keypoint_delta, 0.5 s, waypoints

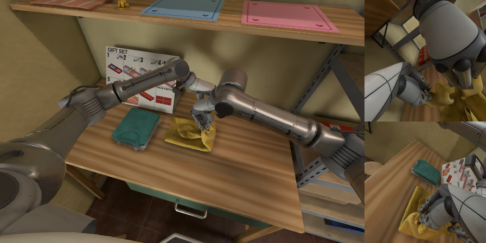R 88 515 423, 20 98 -5, -86 20 46, 0, tips 17 39 134, 26 53 135, 4 52 135, -11 51 131. L 122 515 532, 23 97 -6, -97 23 10, 0, tips 17 -39 135, 27 -54 136, 5 -56 136, -11 -51 132. Base. Head 16 49. Camera 670, 0 75 66, 100 0 0

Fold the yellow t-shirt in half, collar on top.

R443516517511497497511499497t504535483i493480490m501491495r500500500 L444516517509498497509497497t505462481i492522489m501512494r500500500 B500500500
